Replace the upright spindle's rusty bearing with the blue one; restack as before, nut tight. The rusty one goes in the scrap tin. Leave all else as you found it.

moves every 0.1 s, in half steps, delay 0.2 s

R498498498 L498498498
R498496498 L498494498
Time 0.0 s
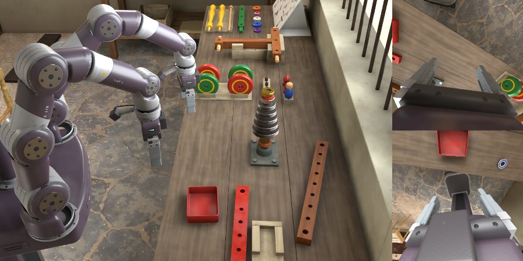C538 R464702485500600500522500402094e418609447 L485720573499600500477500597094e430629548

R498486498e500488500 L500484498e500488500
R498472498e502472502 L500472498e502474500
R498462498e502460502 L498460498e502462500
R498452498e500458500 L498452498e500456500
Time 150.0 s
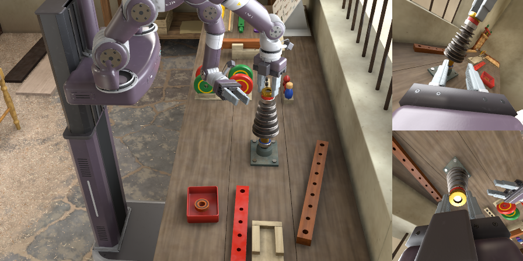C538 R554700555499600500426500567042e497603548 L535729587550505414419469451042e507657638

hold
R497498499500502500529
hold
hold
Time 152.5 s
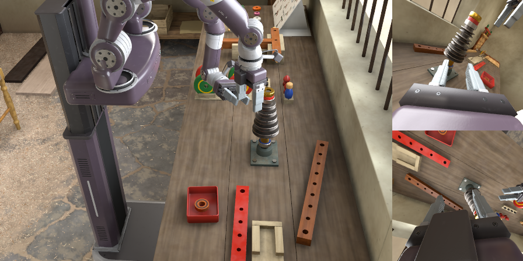C538 R535690525500600500448500586070e482588532 L535729587550505414419469451042e507657638

hold
hold
hold
hold
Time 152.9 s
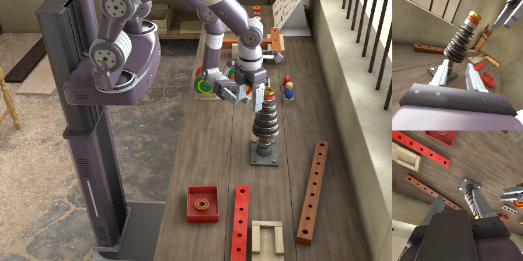C538 R535690525500600500448500586070e482588532 L535729587550506414419469451042e507657638

hold
hold
hold
hold
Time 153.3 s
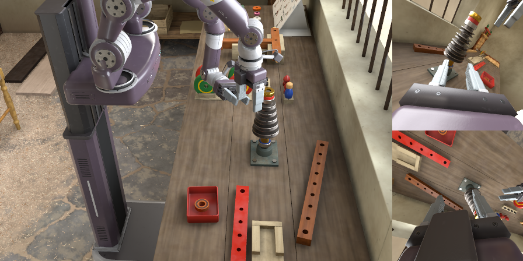C538 R535690525500600500448500586070e482588532 L535729587550506414419469451042e507657638

done
